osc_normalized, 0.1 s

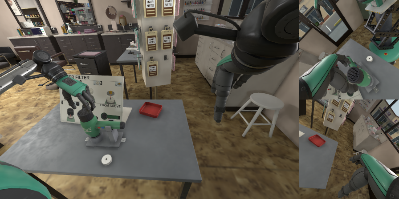R 425 -24 355, 0 0 -100, 100 0 0, 96, tips 15 -12 123, 21 106 124, 4 106 125, -13 107 122, -28 104 102. L 397 467 223, -1 0 -100, -11 99 0, 70, tips 15 -4 125, 24 -90 125, 6 -89 125, -10 -40 66, -22 -39 59. Base. Camera 144 34 543, 74 33 -59, 37 -93 -5

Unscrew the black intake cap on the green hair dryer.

[0.000, 0.000, 0.000, 0.000, 0.000, 0.000, -1.00, 0.000, 0.000, 0.000, 0.000, 0.000, 0.000, 0.000, 0.000, 0.000, 0.000, 0.000, 0.000, 0.000, 0.000, 0.000, -0.001, -0.002, -0.066, 0.000, 0.000, 0.000, -0.46, 0.000, 0.000, 0.000, 0.000, 0.000, 0.000, 0.000, 0.000, 0.000, 0.000, 0.000, 0.000, 0.000, 0.000, 0.000, 0.000, 0.000, 0.000]
